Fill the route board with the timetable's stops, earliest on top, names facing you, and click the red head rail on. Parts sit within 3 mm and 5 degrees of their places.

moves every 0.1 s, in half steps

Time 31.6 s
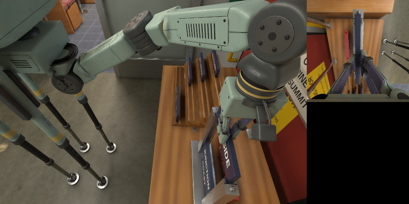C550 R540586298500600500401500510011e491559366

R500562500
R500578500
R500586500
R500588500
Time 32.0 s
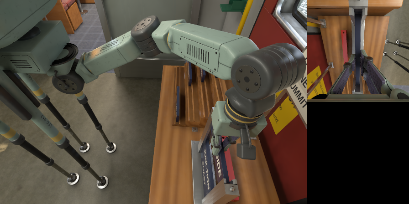C550 R540601298500600500401500510011e495566373

R500588500
R500576500
R500560500
R500540500
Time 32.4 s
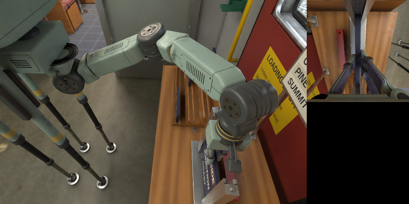C550 R540619298500600500401500510011e499573377

R500524500
R500510500
R500504500500500500517
hold
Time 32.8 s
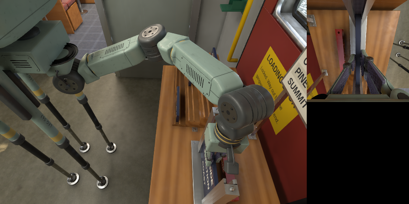C550 R540622298500600500401500510016e499574378

hold
hold
hold
hold
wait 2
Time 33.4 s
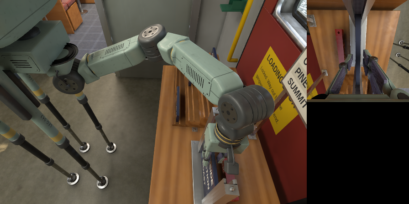C550 R540622298500600500401500510029e499575378

R500478500
R496454503
R476438511
R452438522
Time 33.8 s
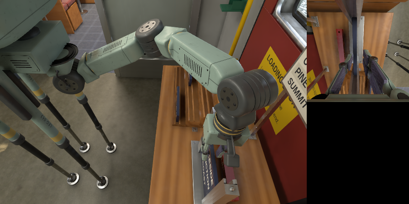C550 R536612300500600500401500510029e498571378

R437444542
R433456563
R448472584
R469484598
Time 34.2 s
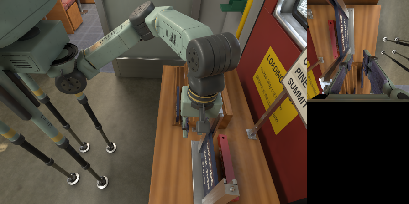C550 R524603315501600500401501510029e492564394

R497496605
R519502609
R534506605
R542508604
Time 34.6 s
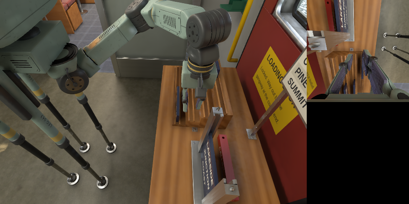C550 R528604338500600500401500510029e487566413

R547510598
R549508598
R551506598
R551506596
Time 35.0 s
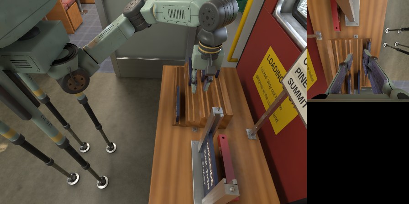C550 R538605357500600499401500510029e482570424

R553506597
R552506593
R553506595
R551504596
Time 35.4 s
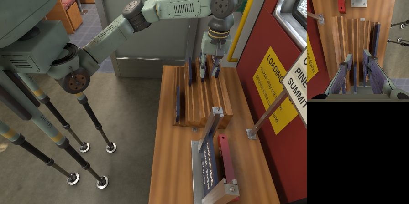C550 R551607381500600500401500510029e480573429

R551504598
R551504596
R548504594
R548504594
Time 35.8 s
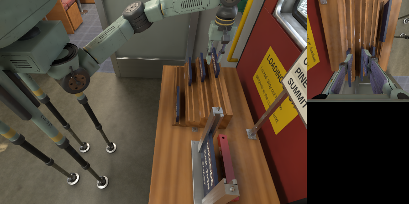C550 R562608403499600499401500510029e480575430

R548506592
R547506588
R539506570
R528504547
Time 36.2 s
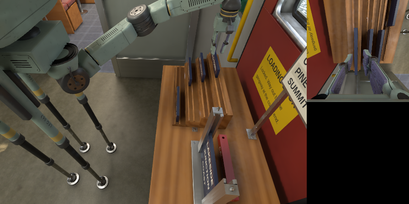C550 R570609420499600499401499510029e485576425

R515502523
hold
hold
hold
